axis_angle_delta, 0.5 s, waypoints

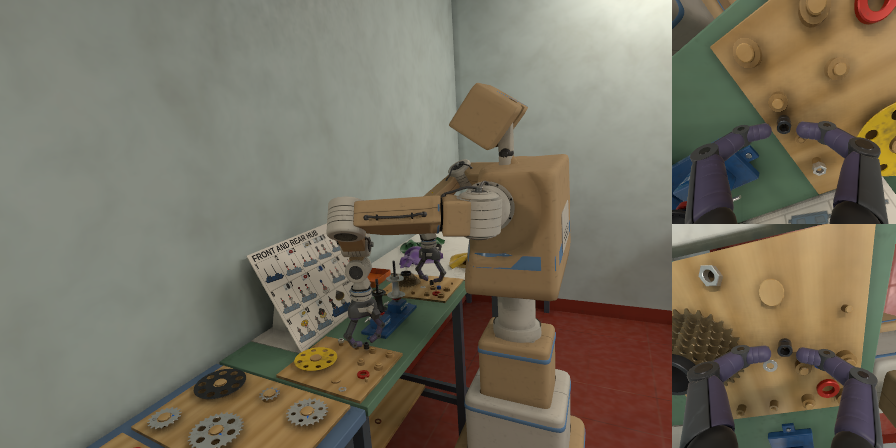R 375 -323 824, 0 0 -100, -97 23 0, 26, tips 0 -22 130, 0 21 130. L 380 218 824, 0 0 -100, 49 87 0, 26, tips 0 21 130, 0 -21 130. Base. Camera -199 1174 1426, 54 -81 -20, -84 -53 -11

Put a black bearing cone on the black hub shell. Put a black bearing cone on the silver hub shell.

right position: -0.1 0.0 -0.9; rotation: 0.07 -0.97 0.24 0.2; gripper: 2.6; thumb: 0.0 0.0 -0.1; index: 0.0 0.0 0.0
left position: -0.1 0.0 -0.9; rotation: -0.49 -0.84 0.24 0.1; gripper: 2.6; thumb: 0.0 0.0 0.0; index: 0.0 0.0 0.0
